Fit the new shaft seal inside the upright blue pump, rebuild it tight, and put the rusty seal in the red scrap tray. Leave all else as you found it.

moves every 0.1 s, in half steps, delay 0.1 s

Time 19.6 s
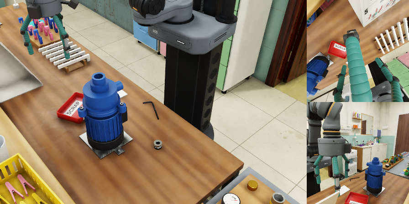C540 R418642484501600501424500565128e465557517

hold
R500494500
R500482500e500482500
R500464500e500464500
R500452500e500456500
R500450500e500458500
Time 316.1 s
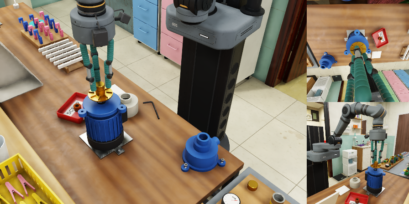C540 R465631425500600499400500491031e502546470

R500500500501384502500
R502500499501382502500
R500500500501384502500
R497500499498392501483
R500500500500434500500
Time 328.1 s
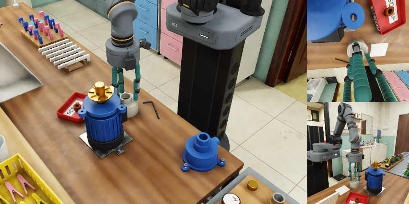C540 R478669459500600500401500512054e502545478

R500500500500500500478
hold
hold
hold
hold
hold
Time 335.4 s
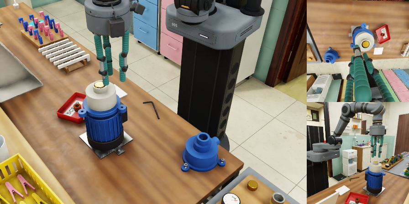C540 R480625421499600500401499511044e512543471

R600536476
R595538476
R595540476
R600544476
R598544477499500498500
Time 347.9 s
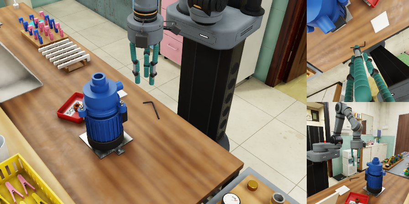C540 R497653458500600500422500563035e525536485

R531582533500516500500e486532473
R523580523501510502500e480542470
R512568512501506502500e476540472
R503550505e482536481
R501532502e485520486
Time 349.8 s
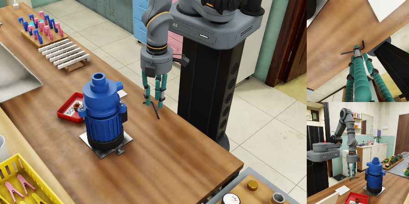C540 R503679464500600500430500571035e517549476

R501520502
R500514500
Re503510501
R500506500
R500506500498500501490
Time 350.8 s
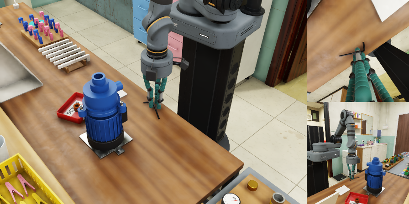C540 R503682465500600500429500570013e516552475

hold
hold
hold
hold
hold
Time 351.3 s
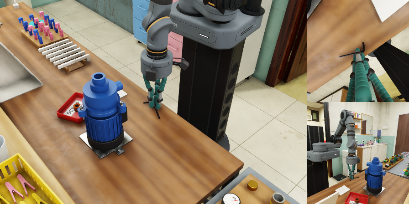C540 R503682465500600500429500570011e516552475

hold
R501474497
R499444498497502499500
R499430498496506498500
R495426496494512494500
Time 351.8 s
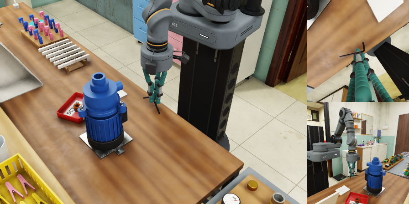C540 R503673464500600498430501572010e521544480

R489416490489520490500
R485404483484530484500
R484398481482536481500
R484400481482536478500
R483400480484538477500
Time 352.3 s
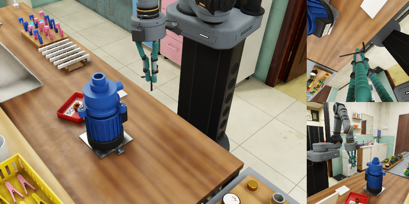C540 R499647460510598483454520587010e529534494

R482400478483538475500
R480400475481544467500
R476402472480552458500
R473416470479556449500
R471430466480558442500
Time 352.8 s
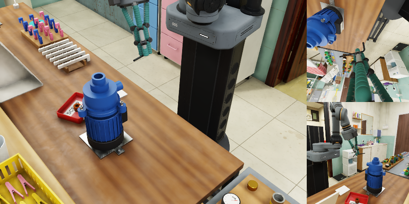C540 R494620453528587459506541591010e524532499

R471446466482558439500
R471458466485554435500
R471466466488550428500
R469474467491544426500
R469478467493540425500
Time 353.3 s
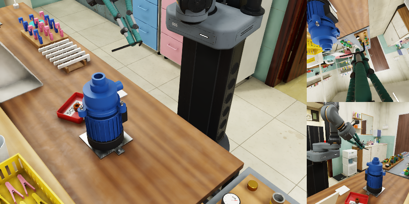C540 R485609444547556432570523568010e501537501

R470478469495534424500e416544503
R470478469495528421500
R470478469499524419500
R468480470499516419500
R470488473499510424500
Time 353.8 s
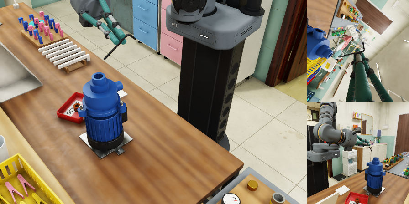C540 R477603436556514418579463548010e477551500

R476504479500506449500
R482516485500504477500
R490516492500502493500
R495512496
hold
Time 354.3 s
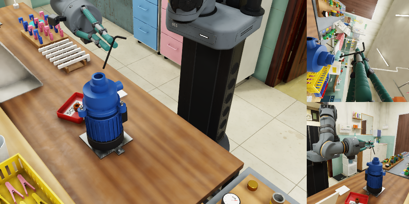C540 R472606432556500417569444546010e467560499

hold
hold
R495514499
R489528497
R489522497
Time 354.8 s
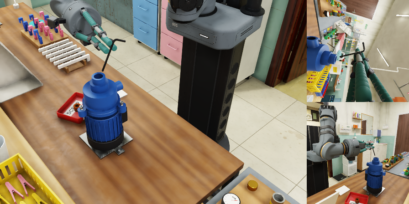C540 R471609431556500417569444546010e465562498

hold
hold
hold
hold
R499504498
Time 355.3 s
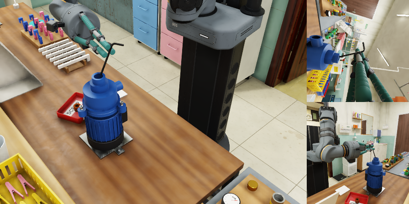C540 R471610431555500417569444546010e465563498

R498508497
R496510498
R495510499
R496510498
R496510498
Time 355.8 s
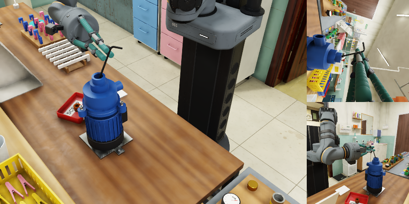C540 R470612431556500417569444546010e463565498

R495510496
R495510496
R496510498
R496510498
R496510498
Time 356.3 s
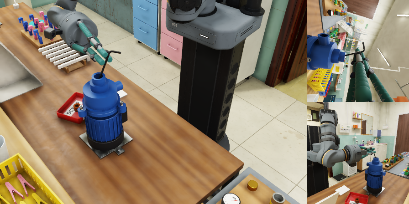C540 R469615430556500417569444546010e462567497

R496510498
R496510498
R496510498
R500500500
hold
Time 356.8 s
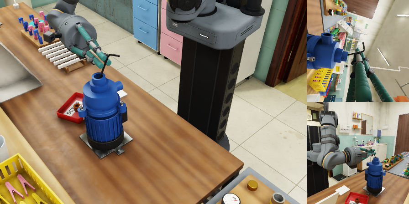C540 R468617429556500417569445547010e461569497

hold
hold
hold
hold
R500500500500500500540
hold
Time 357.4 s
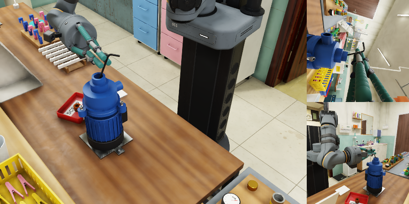C540 R468617429556500417569444546011e461569497

hold
hold
hold
hold
hold
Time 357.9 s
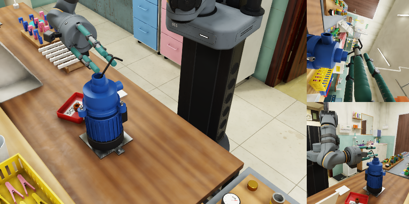C540 R468617429556500417569444546050e461569497

hold
R499500503
R486498524502502503500
R470496551508502509500
R483486545522504533500
R510474520538506561500
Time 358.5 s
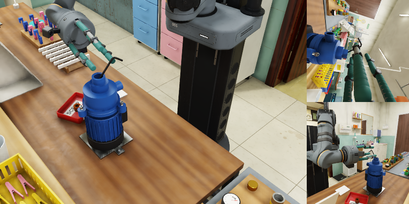C540 R464616436554508416573447542050e464561502

R532468499547504575500
R536468495550502577500
R530468496551500579500
R527470498550496577476
R527476495545492580500
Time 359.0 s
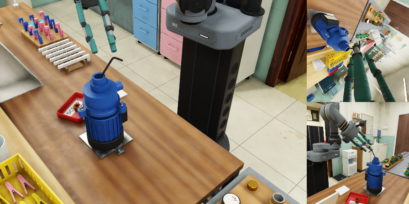C540 R471608437522572434596495527050e514534498

R525484492544488586500
R521496492539484586500
R517506490532480586500
R514510489526480571500
R512508488518484550500
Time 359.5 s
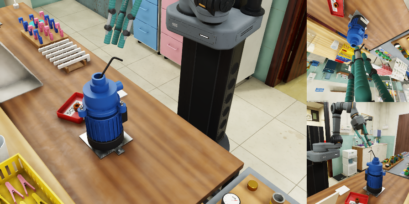C540 R477607435463585462571552547026e550531501

R507510491512488532500
R504510495507494517500
R503506498504498507500
R500504500502498503500
hold
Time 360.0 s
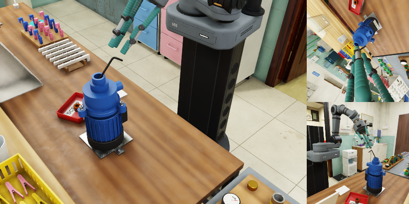C540 R478608434447577465554562556026e554531502

hold
R495522491507496503497
R486540480512492505500
R478546478509494504500
R473544481
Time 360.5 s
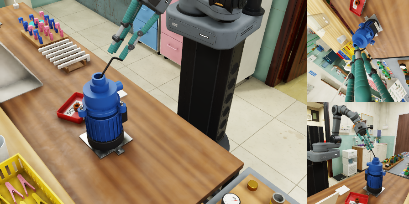C540 R476614431447578467550560562023e549533496

R475538485
R478530487500500500500
R489518493
R496506498
hold
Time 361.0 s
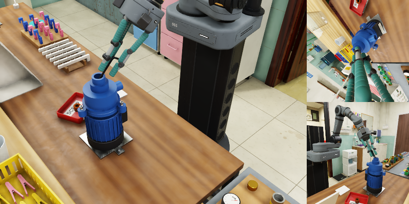C540 R471622428447578468550560563023e544535490

R501498502500500500477
hold
hold
hold
hold
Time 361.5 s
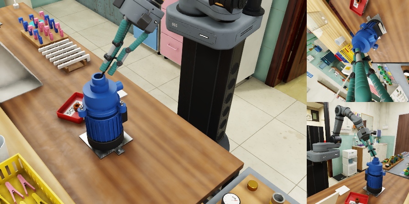C540 R470621428446578468550560563006e544535491

hold
hold
hold
hold
hold
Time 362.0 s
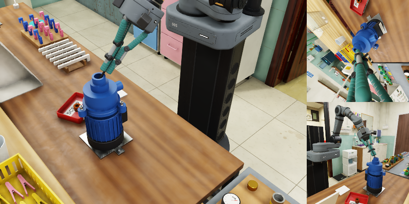C540 R470621428446578468550560562004e544535491

R515482510
R528464516503498501500
R531458514514484503500
R526466508528464504500
R518476499544442507500
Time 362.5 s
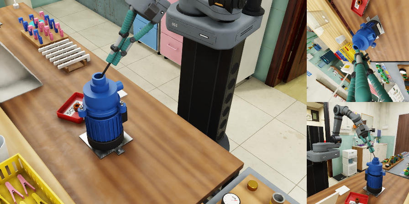C540 R476614431448579469543556571004e549532496

R511482491553424511500
R511482487557414510500
R512482486558406507500e463502478
R511484487555400507500
R509488488550400505500
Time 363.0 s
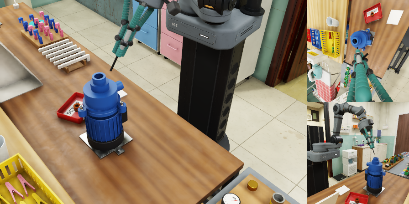C540 R480609428462590477470511595004e540532492

R506496487547398505500
R504504484544394504500
R503512482539394503500
R501516483535394500500
R501516483531392498500
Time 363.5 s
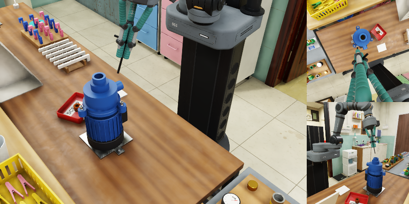C540 R482609424477596487405481524004e527534484

R501518483528390497500
R500520484523392496500
R501520486520390495500
R498528489518390494500e463518473
R492538495514390496500e467518475
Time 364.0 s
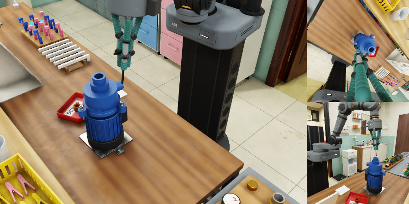C540 R482614420491599495433490426004e515539476

R492542498511392496500e466514483
R490542499509398495500
R493534500504420495500
R496522500502446496500
R497512499502466499500
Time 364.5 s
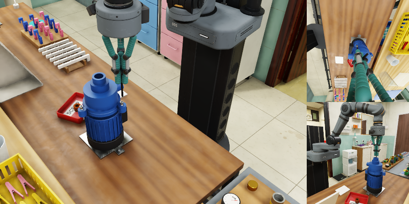C540 R480625420499600500515500401004e507542472

R497506499500482500500
R498504501500492500500
R500500500
hold
hold
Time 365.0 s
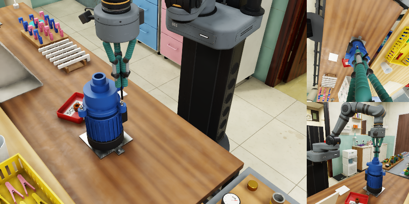C540 R480626420500600500528500404004e506542472

hold
R500504500
R500508500
R500512500
R498512501
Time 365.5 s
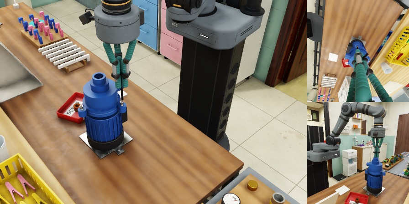C540 R480627420500600500528500404004e506543471

R498510501
R500510500
R500500500
hold
hold
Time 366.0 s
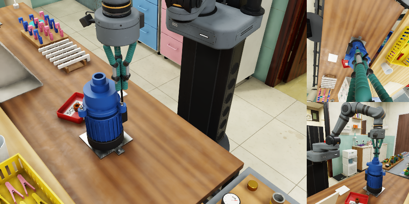C540 R480629420500600500528500404004e506543471

hold
hold
hold
hold
R498500501500502500500
R498504501
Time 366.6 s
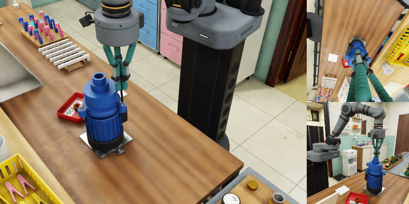C540 R480629420500600500528500404004e506543471

R500508500499510498500
R500508500499550498500
R502508499502592499500
R503508501503610498500
R503508501502612499500
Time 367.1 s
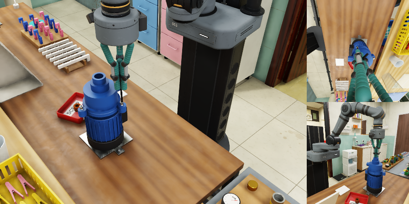C540 R480629420500600499480499402004e507543471

R503508501501614497500
R503508501501614497500
R503508501502616496500
R503508501502614496500
R503508501501614497500
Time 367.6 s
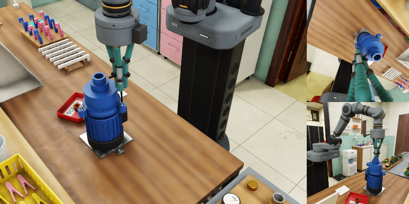C540 R480629420500600499404500471004e510543470

R503508501501614497500
R503504498501614497500e514510489
R503502498501614497500
R503502498500614500500
R503502498499614498500
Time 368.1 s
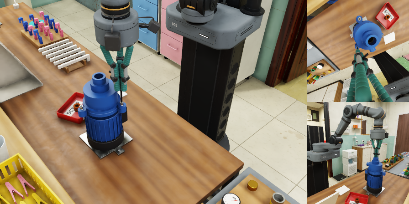C540 R480630420500600500430500571004e513545467

R503502498499614498500
R503502498501612497500
R502502499499614498500
R502502499499612498500
R502502499499612498500
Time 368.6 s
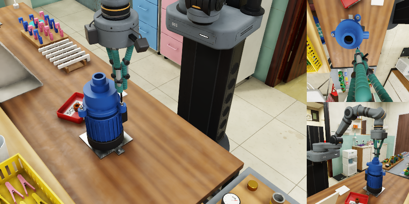C540 R480630420500600500530500595004e515547466

R502502499501612497500
R502502499499614498500
R502502499500614500500e510516494
R502502499502612499500
R502502499501612497500
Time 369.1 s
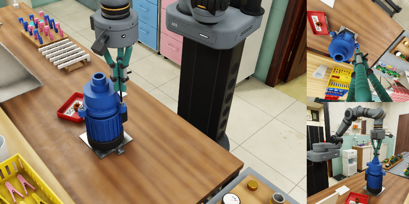C540 R480630420500600500598500519004e516551465

R501502502499614498500
R501502502499606498500
R503502501502564499500
R502502499502522499500
hold
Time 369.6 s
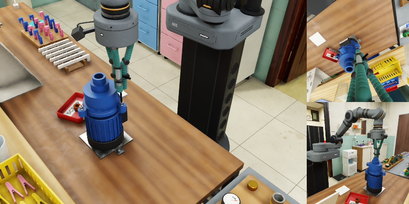C540 R480630420500600500580500440004e517552465

hold
R501494502500500500500
R501490502500494500500
R501488502500456500500
R500494500500412500500
